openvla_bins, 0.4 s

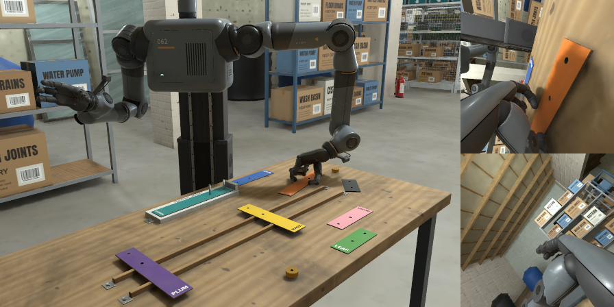R -455 -166 1157, 32 20 -93, -90 -25 -36, 96, tips 17 -13 122, 29 106 123, 6 107 125, -18 107 121. L 248 102 1461, -39 88 -28, 85 22 -49, 26, tips 17 -17 108, 27 -75 109, 6 -44 70, -13 -40 62. Base. Camera 525, -2 -96 -28

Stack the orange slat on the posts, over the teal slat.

128 128 128 128 128 128 255 128 128 128 128 128 128 128 128 128 128 128 128 128 122 126 128 128 128 30 128 124 127 128 132 126 128 128 125 128 128 125 128 128 128
